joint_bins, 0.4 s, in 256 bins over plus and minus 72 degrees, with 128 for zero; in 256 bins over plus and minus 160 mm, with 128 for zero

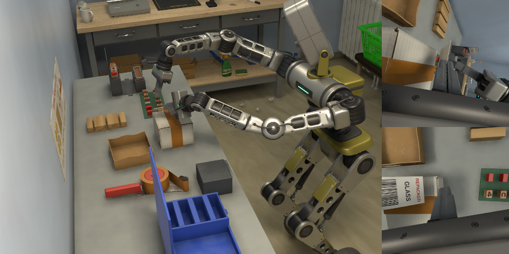R joints 119 36 -121 51 113 -75 7, 633 -346 178, 34 2 -94, 6 -100 0, 0. L joints 76 -16 -37 41 -116 50 45, 633 -210 184, 40 -82 -40, -5 -45 89, 0. Torso joints 280. Base. Camera 1098 1402 1096, -28 -81 -52, -93 36 -6

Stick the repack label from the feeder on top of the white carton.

127 127 128 127 128 128 127 0 128 128 128 126 129 128 127 0 128 126 128 128
